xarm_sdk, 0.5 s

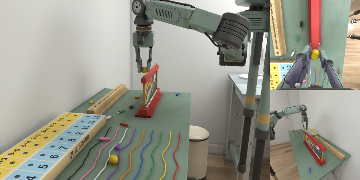R 595 153 978, 0 -12 -99, -100 0 0, 23. Base. Camera 395 1236 1145, 21 -95 -23, -98 -22 0
arm.set_servo_cartesian([595.4, 153.4, 978.0, -180.0, -7.1, -90.1])
arm.set_gripper_position(166)
base.move(0.0, 0.0, 0.0)

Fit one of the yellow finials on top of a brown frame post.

arm.set_servo_cartesian([595.4, 153.2, 954.2, -179.9, -7.1, -90.0])
arm.set_gripper_position(0)
